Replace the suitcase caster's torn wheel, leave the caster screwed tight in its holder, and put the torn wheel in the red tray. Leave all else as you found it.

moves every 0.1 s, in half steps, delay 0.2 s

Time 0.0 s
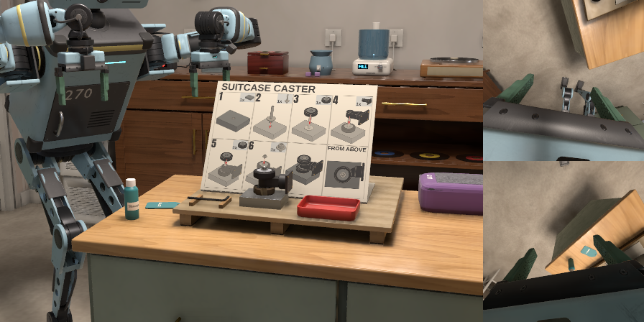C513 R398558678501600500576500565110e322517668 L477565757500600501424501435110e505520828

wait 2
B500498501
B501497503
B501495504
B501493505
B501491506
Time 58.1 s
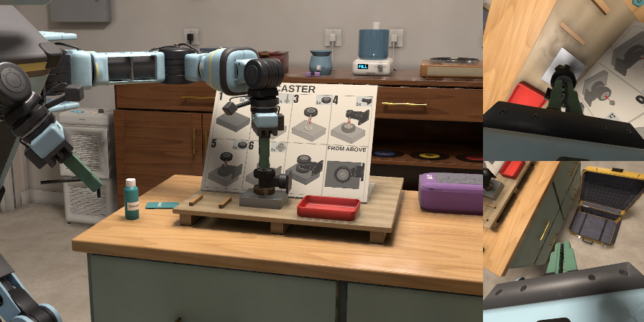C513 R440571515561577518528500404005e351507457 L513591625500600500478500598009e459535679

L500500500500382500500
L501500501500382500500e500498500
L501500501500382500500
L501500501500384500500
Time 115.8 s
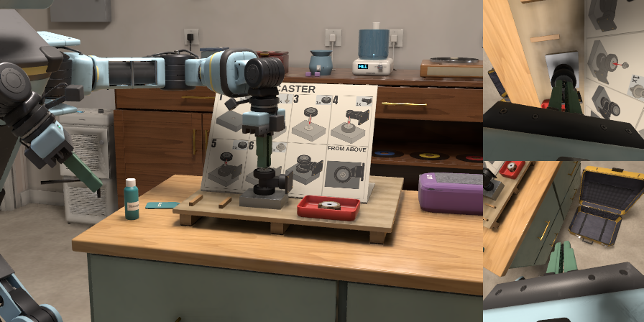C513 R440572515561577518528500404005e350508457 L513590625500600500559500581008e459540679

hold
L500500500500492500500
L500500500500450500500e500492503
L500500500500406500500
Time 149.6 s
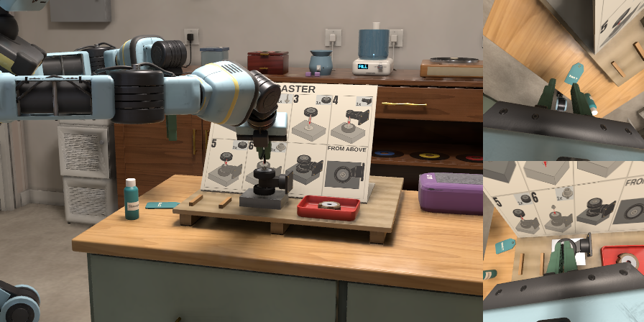C513 R514583625508576564599500487005e454537536 L455582670500600500522500403031e399537722

R499512499
R500510500
R500510497497500500500
R500512497
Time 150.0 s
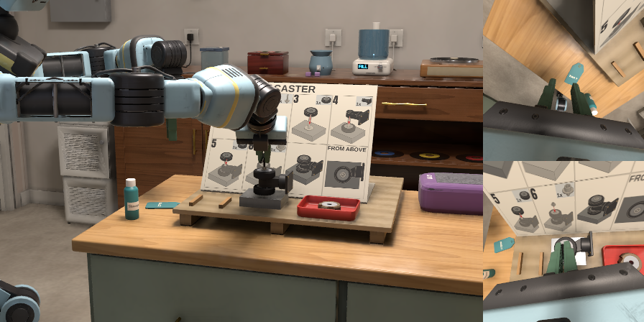C513 R514585625508576564599500488005e454538535 L455582670500600500522500403031e399537722

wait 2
R501508496
R503506494
R499506496
R496506501
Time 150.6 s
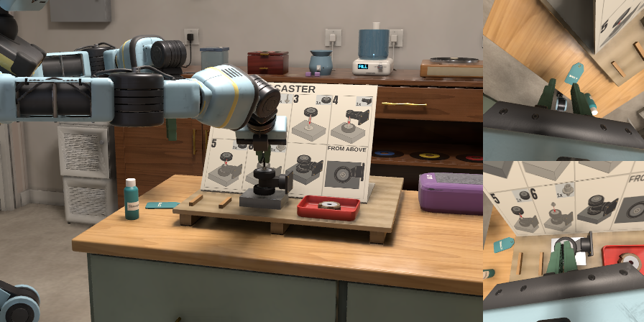C513 R514585625508576564599500488005e454538536 L454582670500600500522500403031e399537722

R499506504
R504506504499500501500
R504506499
R501506490
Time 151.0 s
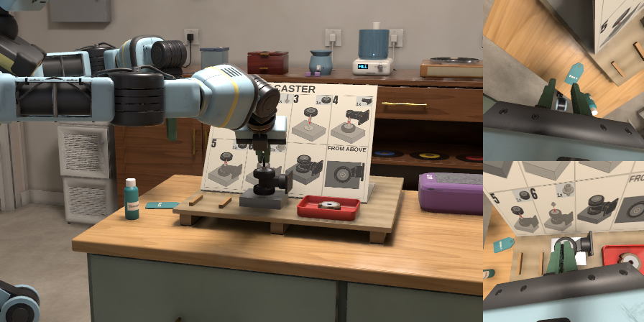C513 R514585625508577564599500488005e454538536 L455582669500600500522500403031e399537722

R497506492
R494506497
R499506504
R506508506
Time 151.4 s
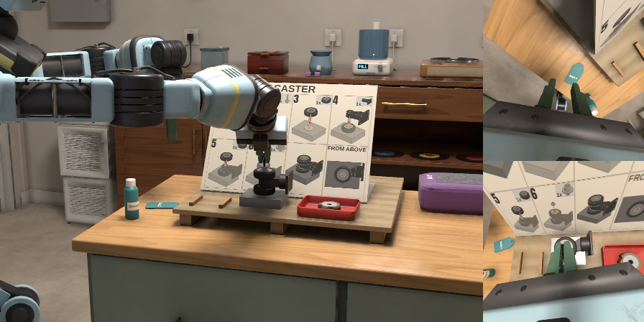C513 R514585625508576564599500488005e454538535 L455582670500600500522500403031e399537722

R503506503
R499506499
hold
R499506499
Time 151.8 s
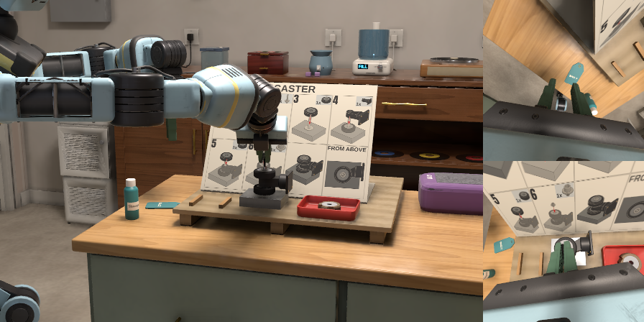C513 R514585625508577564599500488005e454538536 L454582670500600500522500403031e399537722

hold
hold
R500512497497520500500e500480486
R500516497497542500500
R500518497499552501500
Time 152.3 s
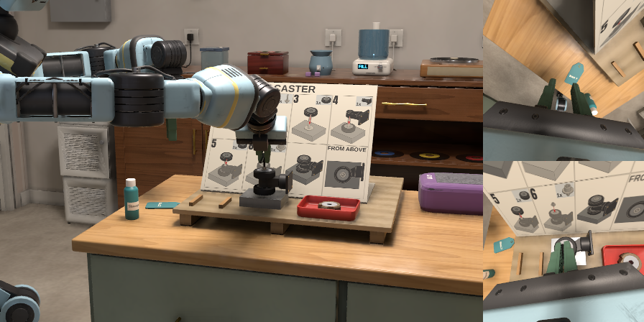C513 R514585625509576564599500486005e454536534 L455582670500600500522500403031e399537722

R497518497499552501500
R497518497497550503500
R497516497497546503500
R499514499497530503500
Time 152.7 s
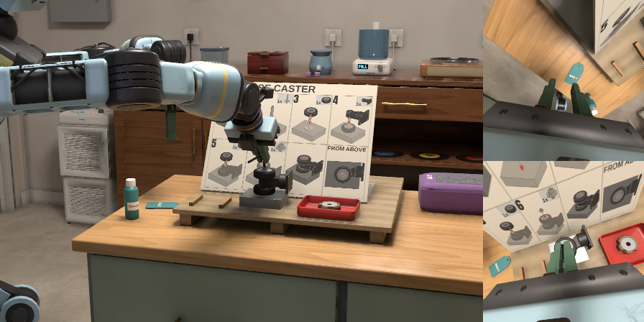C513 R514585625530576558589499455005e454528531 L454582669500600500522500403031e399537722

R497512497497512503500
hold
hold
R499512499497516503500
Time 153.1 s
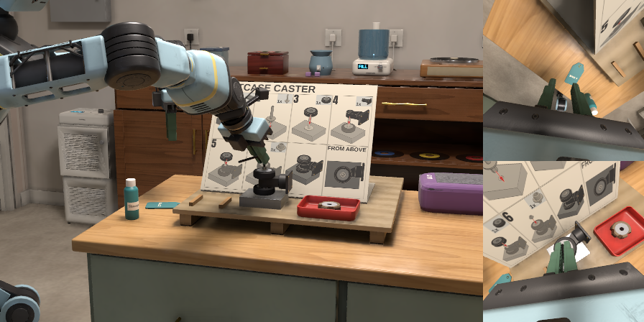C513 R514585625542576550577500436005e453519535 L454582670500600500522500403031e399537722

R499514499497532503500e497486525
R497514500496538501500e497490531
R497514500499540501500e496490533
R497514500499540501500e496492538
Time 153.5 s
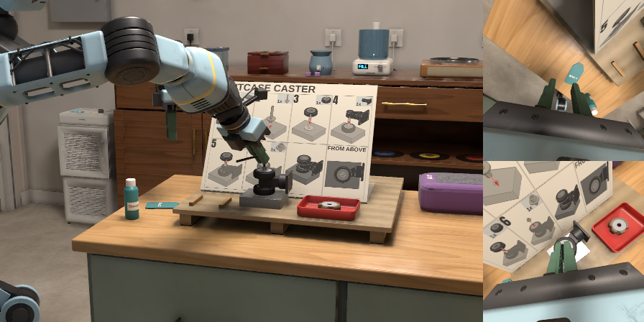C513 R514585625547576545569500428005e452517537 L454582670500600500522500403031e399537722

R499514499499540504500e496494544
R499514499500540503500e496498544
R497512500499538501500
R497512500499526501500
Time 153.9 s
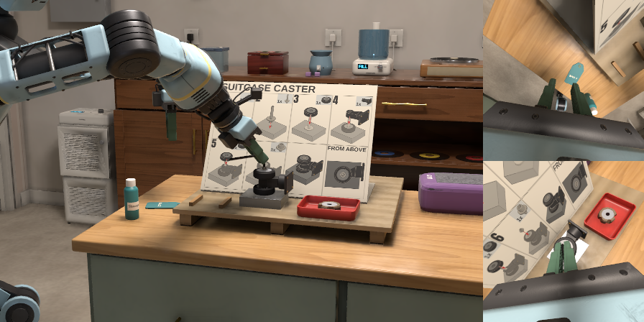C513 R513586625557576530547500412005e451514544 L454582669500600500522500403031e399537722

hold
hold
R499516499500516503500
R497518500499530501500
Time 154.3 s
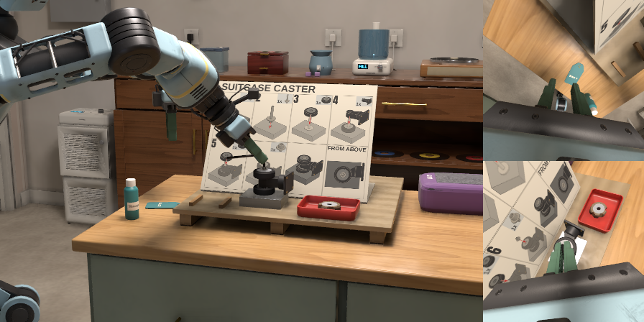C513 R513586625562576521532500405005e450514549 L455582669500600500522500403031e399537722

R497518500499534501500
R497518500500534503500
R499518501500526503500
hold
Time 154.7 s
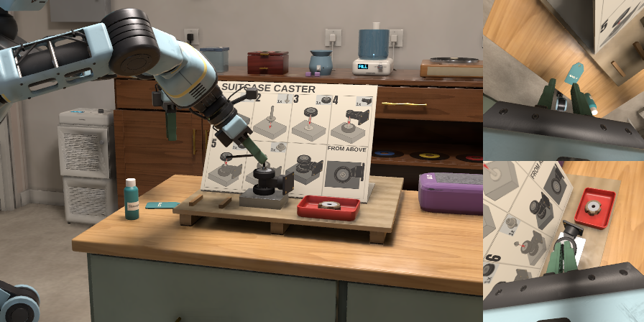C513 R513586625564576513520500402005e450514553 L454582669500600500522500403031e399537722

hold
hold
hold
hold
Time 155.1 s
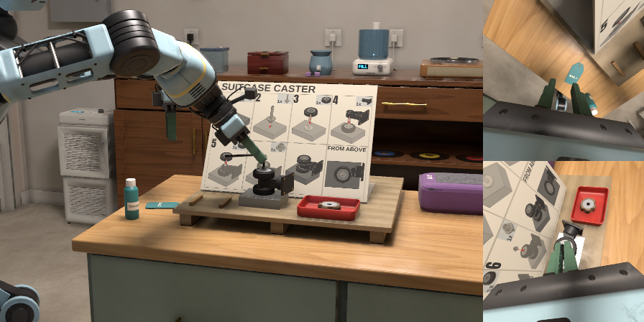C513 R513586625565576508511500401005e449515556 L454582669500600500522500403031e399537722

hold
R497520500499518501500
R496522501499528501500
R496524501
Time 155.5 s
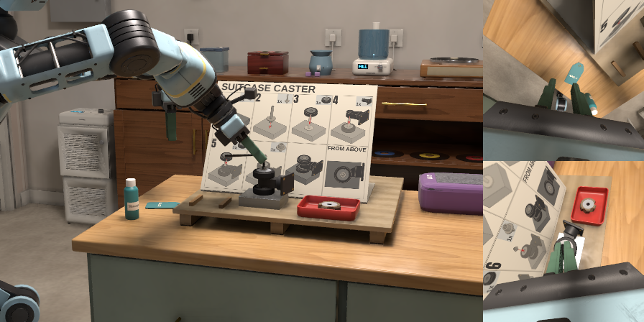C513 R513586625565576507511500401005e449515556 L454582669500600500522500403031e399537722

R496524501499512504500
hold
hold
R496524501499518504500
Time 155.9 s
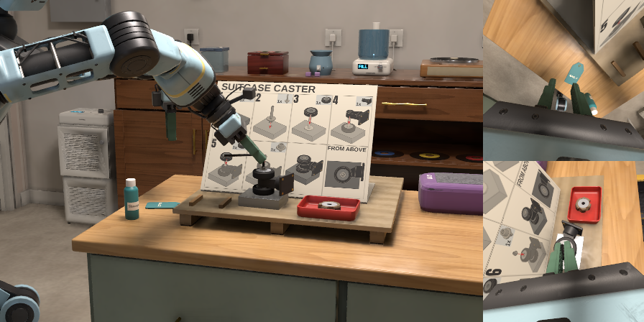C513 R513586625565576501501500400006e449516559 L454582669500600500522500403031e399537722

R496524501499528504500
R496522501499524504500
hold
hold
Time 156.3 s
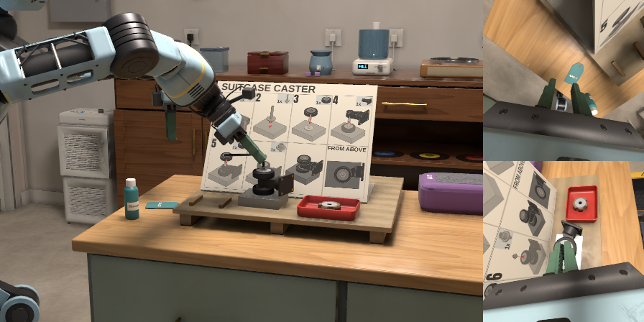C513 R513586625565576496494500400006e448517562 L454582669500600500522500403031e399537722

hold
hold
hold
hold
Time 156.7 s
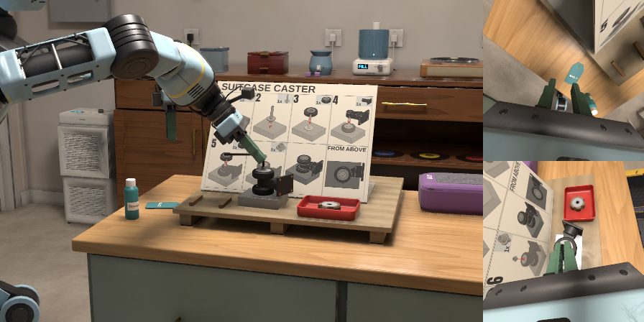C513 R513586625565576494490500400005e448517563 L454582669500600500522500403031e399537722

hold
hold
hold
hold
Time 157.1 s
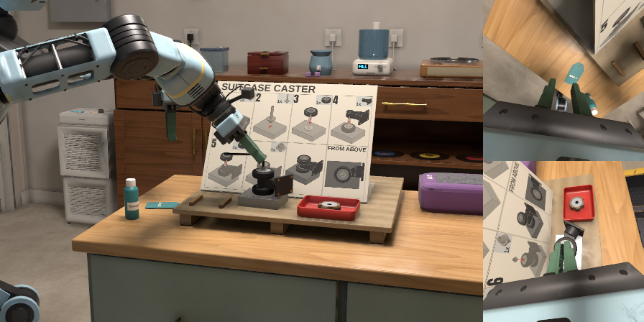C513 R513586625565575493489500401005e448517563 L454582669500600500522500403031e399537722

hold
R497514500499482504500
R497508500499464504500
R497508500501458504500e510484450
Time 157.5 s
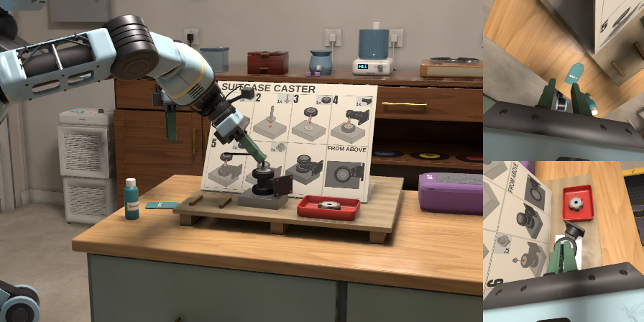C513 R513586625565575492488500401005e448517562 L454582670500600500522500403031e399537722

R499508499500458503500
R499508499497456503500
R499506501497456503500
R499502501500472503500
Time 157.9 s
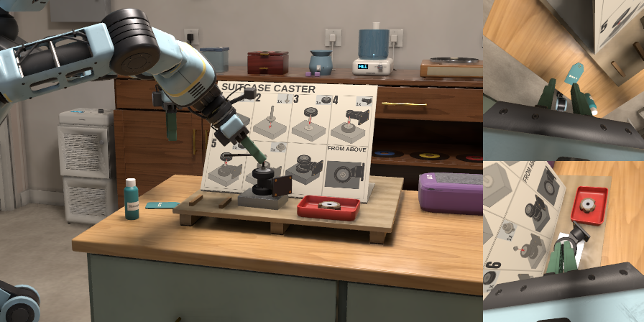C513 R513586625565576509514500401005e449514555 L454582670500600500522500403031e399537722

R499496501
R499488501
R499484501500496500500
R499482501
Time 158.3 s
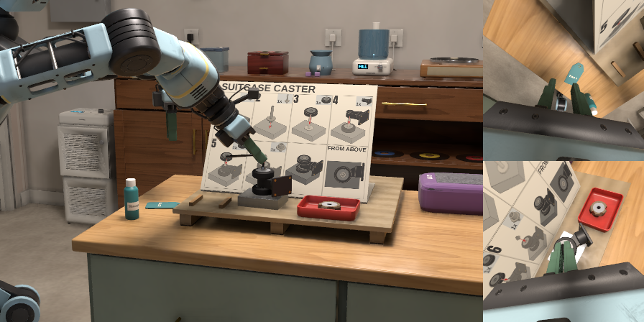C513 R513586625561577521533500405005e450514548 L455582670500600500522500403031e399537722

hold
hold
hold
hold
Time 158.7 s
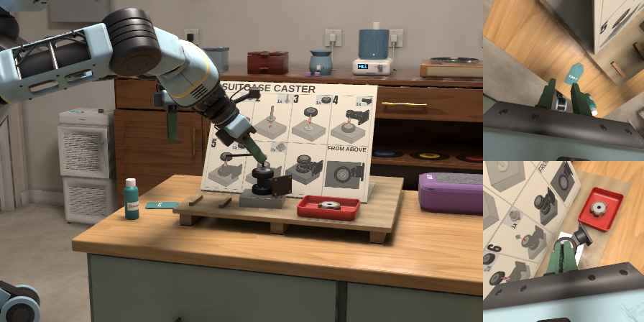C513 R513585625559578521534499406005e450514548 L455583670500600500522500403031e399537722

R497494500 L501502501500500500484
R492480500504500501500 L500500497499500501500
R469476500514502503500e501492465 L498496482490500499500
R446486500527506504500e504500442 L497490460480500494500
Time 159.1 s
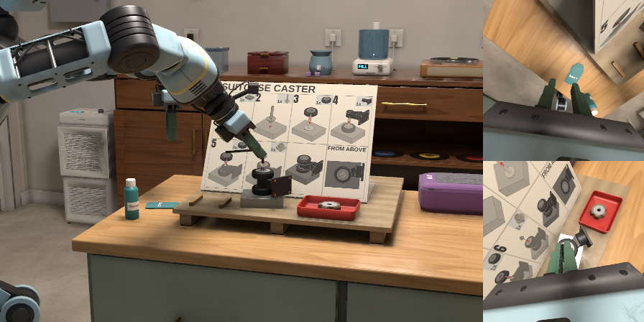C513 R512581625561576522534500406005e450511546 L455582670500600500522500403018e399537722

R421494500538508507500 L495482431466500492500
R402498502547508510500 L494476407453502490500
R393498501550506512500 L492472394448502490500e493528504
R391498502551506514500 L492468394446500489500e494528503
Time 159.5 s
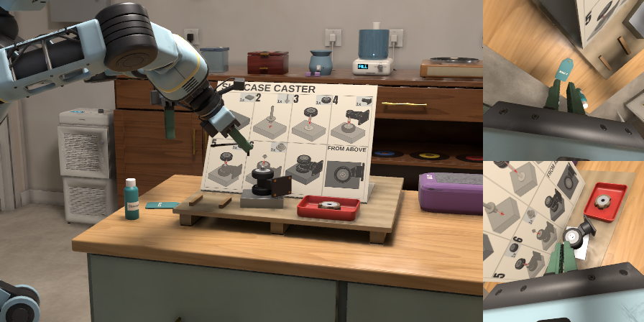C513 R502578625559573534531518407005e451511537 L454580661504599485522485404015e398539722

R393498503551506517500 L494466393445500488500e494538500
R401500501547504518500 L492470400446500489500e496540499
R426498500534502514500 L494474421458500492500e499534496
R452500500521500510500 L497482449472500494500
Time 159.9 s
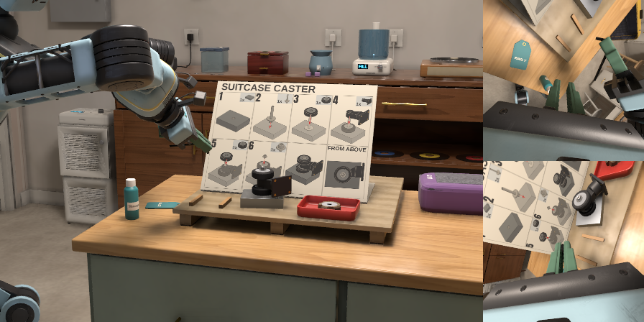C513 R478578625555562557522554419005e451521521 L453574638511585449519447417015e397546723

R476498502511500506500 L497490475
L499498493496500499500
hold
hold
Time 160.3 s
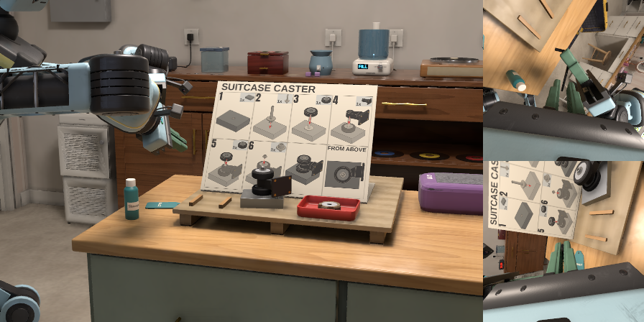C513 R466577625551554567517570431005e451530514 L452570626515571431516430431015e397551722

hold
hold
L503508491e501500493
L504516482e506504489
L504524473e511508486
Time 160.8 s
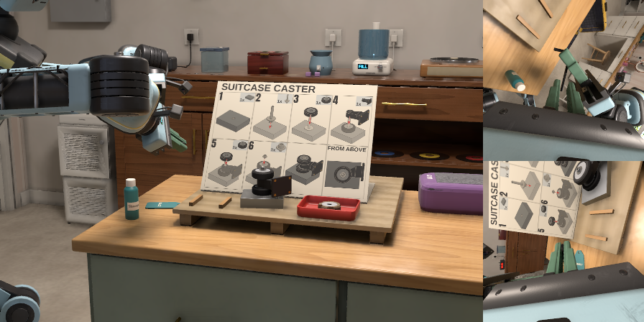C513 R466577625551554567517570431005e451530514 L452570626515571431516429431015e397551722

L505530469e515512484
L507524473
L504516482499500499500
L501510493
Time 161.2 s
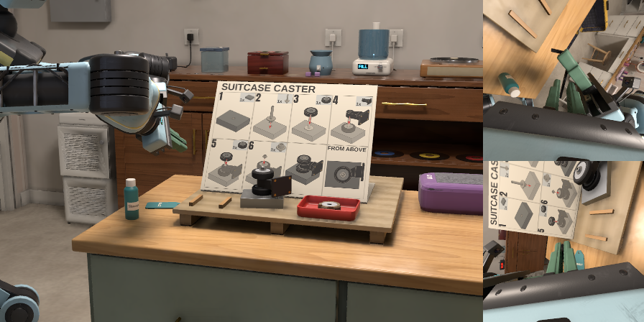C513 R467577625551554567517570431005e451530514 L453575620515571431516429431015e400553719

hold
hold
hold
L500500500500500500486
hold
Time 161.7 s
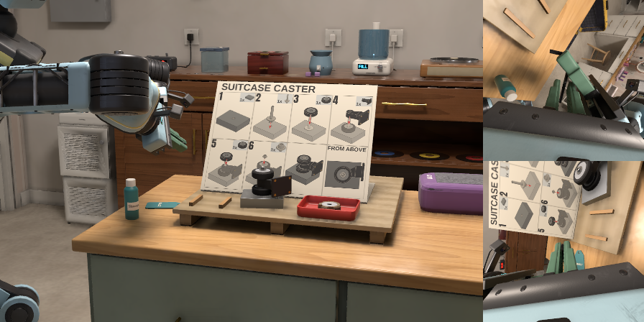C513 R467577625551554567517570431005e451529514 L453577618515570431515429431015e401554717

L500500500
hold
hold
R500500500499498501500
hold
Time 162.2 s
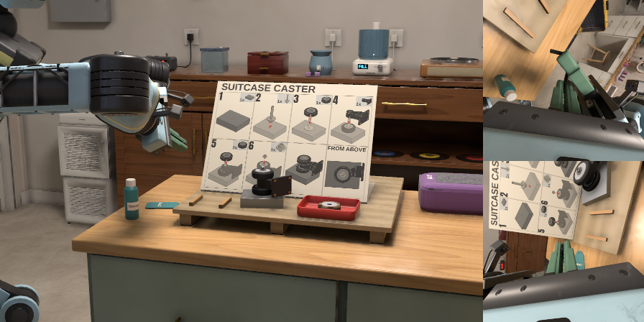C513 R467577625551554567517570431005e451530514 L453577618515570431516429431005e401554717

hold
R499502501500498500520
hold
hold
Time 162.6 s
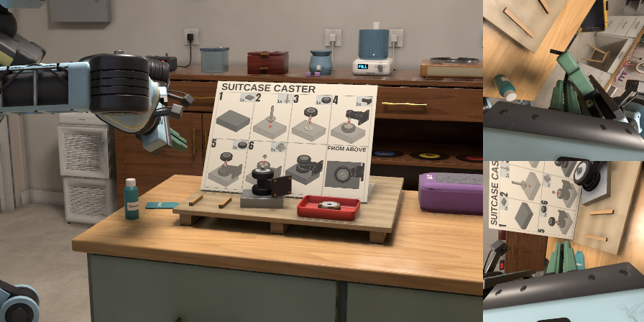C513 R467577625551554567517570431013e451530514 L453577618515570431516429431005e401554717

hold
R500498497
R503488489
R506478477
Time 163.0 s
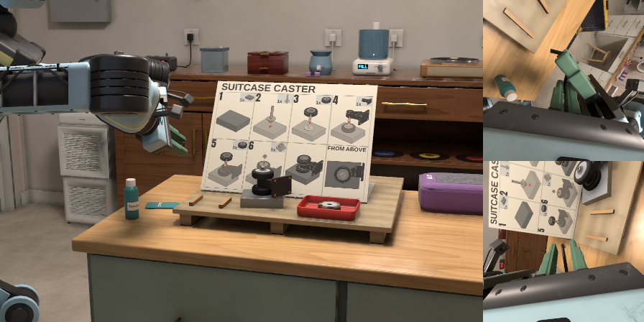C513 R466577626551554567517570431025e451530514 L453577618515570431515429431005e401554717

R508470469
R517468463496498499500e483464463
R535488467486492492500e484456476
R555512473474486486500 L503500500503500500500
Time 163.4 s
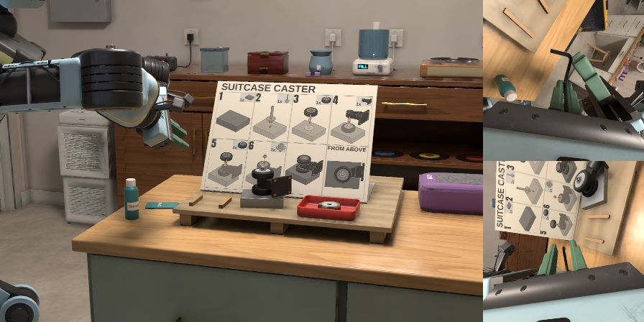C513 R468572620550554567518570430025e449527509 L453577618515570431515429431005e401554717

R576532474463478480500 L514504503514506497500
R589546473456472476500 L528512506530514496500
R597546473455468475500 L551516508551526494500
R596544471453466476500e504462547 L567522512566536493500
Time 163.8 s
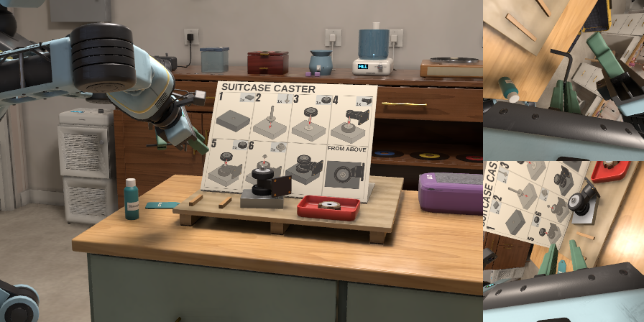C513 R481576614549562561535550421025e447518507 L455578619514575435512434426005e402553716

R592542470456468479500e505462558 L568528514569540495500
R586540473459468482500e505466566 L564536515568538500500
R568528480467474485500e507488552 L554552514557532503500
R547518487477482489500e509512523 L542572511542526503500
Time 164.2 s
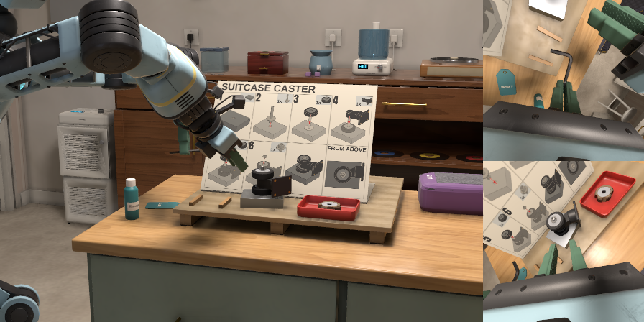C513 R502586608547573550560515421025e448510517 L469583621504596473487474404005e417541698

R524512493487490496500e507518504 L526586508524516501500
R508506497 L510588504510506501500
L501574501503502500500
L500552500
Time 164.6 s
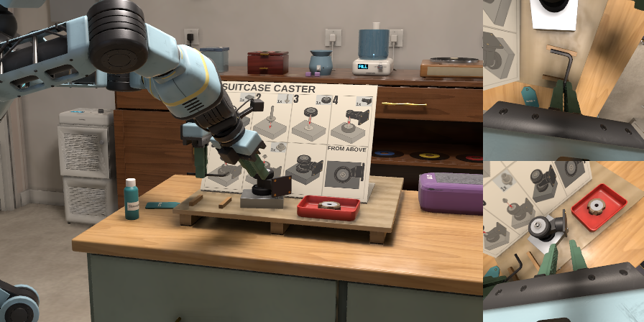C513 R511589606546577545569500428025e449510524 L476599623499600499472499404005e424540680

L500524500
L499508499
hold
hold
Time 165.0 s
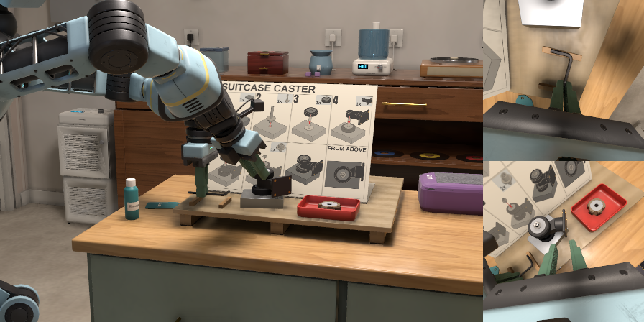C513 R511589606546577545569500428025e449511524 L477608623500600500471500404005e424546679

R500500500500500500476 L501508501
L504516501
L503518500
L500514500
L500508500
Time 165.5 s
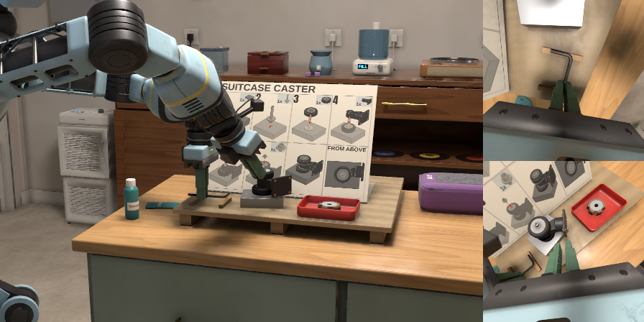C513 R511589606546577545569500428000e449510524 L477610624499600500471500404005e424548678

hold
hold
R506512503e504516499 L500502500499500499518
R510522507499498499500e510536499
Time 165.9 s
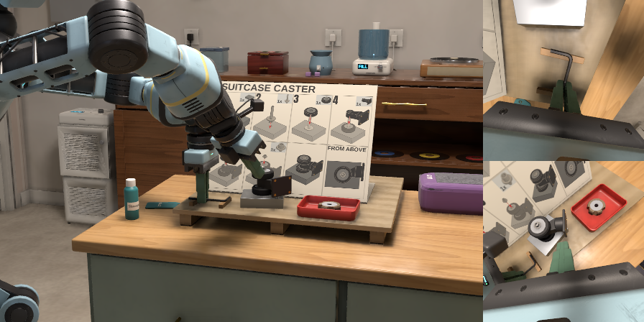C513 R511589606546577545569500428000e449510524 L477611624499600500471500404005e423548678

R516530510e511548497
R518532510e511548503
R520524511 Le501492499
R518512513500498500500 L500496500
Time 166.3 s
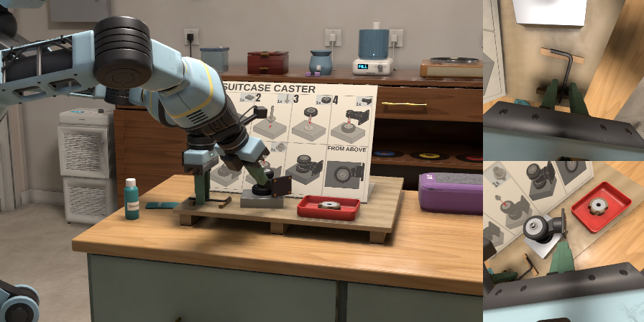C513 R513594607546577545570500429000e451517524 L477612624500600499471499404023e423549679

R520502511500492500500 L500482500
R520504508500486500500 L500470500
R521500510500484500500 L500446500
R516500507500486500500 L500432500
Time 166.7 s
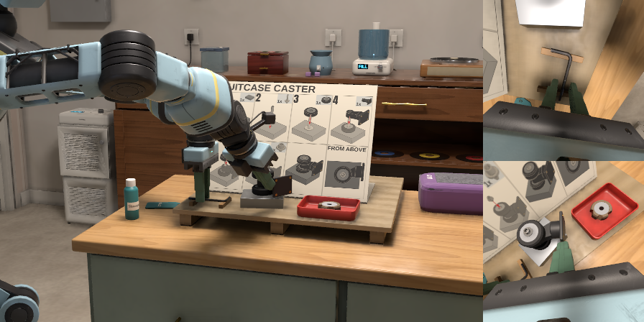C513 R518597610544577546573500431000e453523526 L477609623500600499471499404023e424547679

R509498506 L500438500
L500460500
L500480500
hold
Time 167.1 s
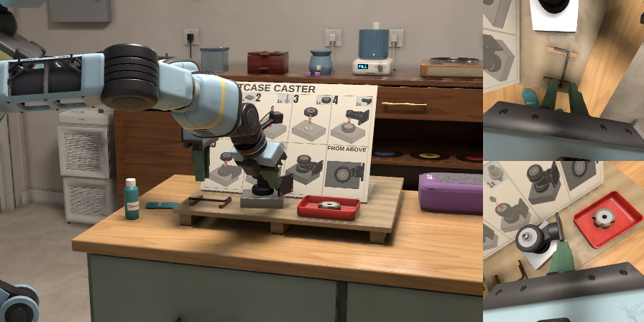C513 R520597611540577550578500437000e453528527 L477596623500600499471499404023e424540680

hold
L500500500
R501500501500498500500
R507500504500492500500
R513502510500486500500
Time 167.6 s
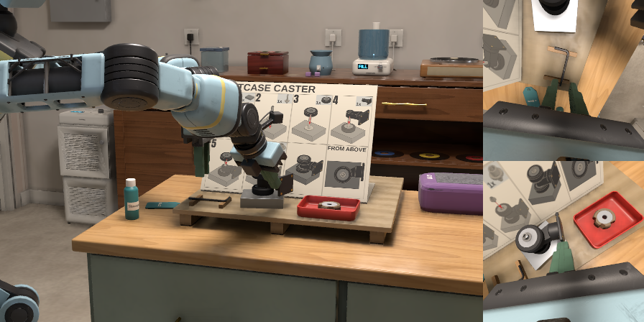C513 R520597611540577550578500438000e453528527 L477595623500600499471499404023e424540680

R516502515500482500500
R517500517500480500500
R514496514500482500500
R507492507500486500500
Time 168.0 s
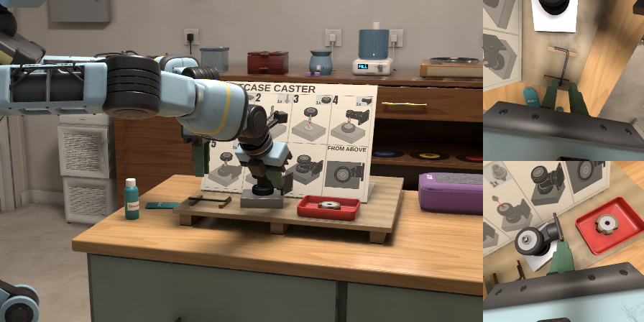C513 R523597613535577553583500445000e454533529 L477595623500600499471499404023e424540680

R496476490
R486464475
R486462472
R490472479500498500500
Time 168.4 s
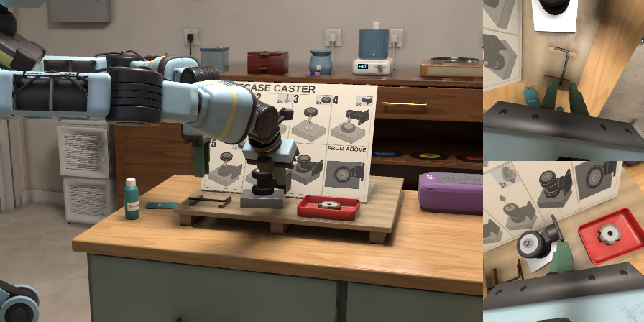C513 R524594614530577556589500454000e454536530 L477595624500600499471499404023e424540680

R494484489
hold
hold
hold
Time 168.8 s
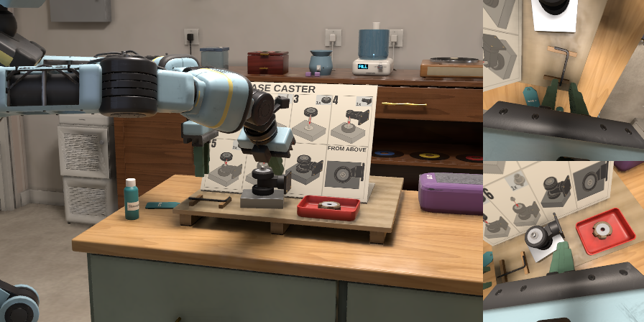C513 R522588609530577557589499454000e453531523 L477595623500600499471499404023e424540680

R496490493500500500540 L493492504500500500540
R490474482500500500540 L483484509500500500540
R483454466500500500540 L469470514500500500540e492478534
R477438455500500500540e480454444 L456460519501500501529
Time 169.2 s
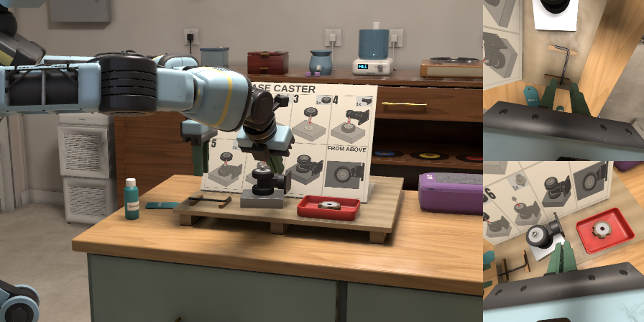C513 R521586607530577557589499454018e452530521 L475593624500600499471499404041e423539682

R474432449500500500540 L452454523
R476432451500500500540 L453456521500500500500
R480452463501500501540 L465468516
R487468476501500501535 L477478511
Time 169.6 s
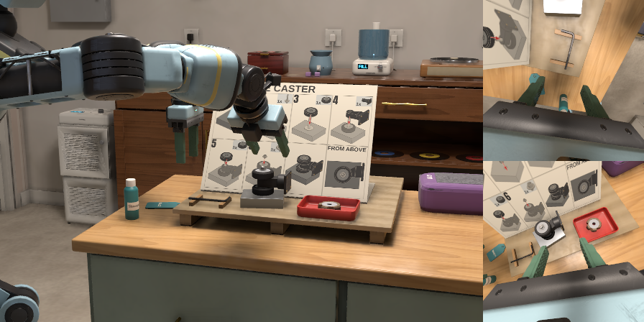C513 R515572597530577557589499454076e448521508 L466584629500600500471500404070e420533691

R494486489 L490490507
R499496496
R500500500
hold
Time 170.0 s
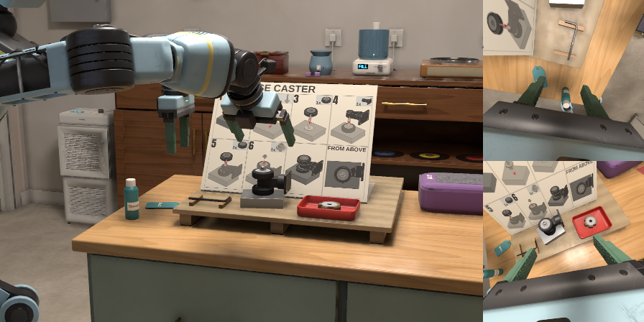C513 R514567594530577557589500454110e446519505 L463581630500600500471500404070e419532694

hold
hold
hold
hold
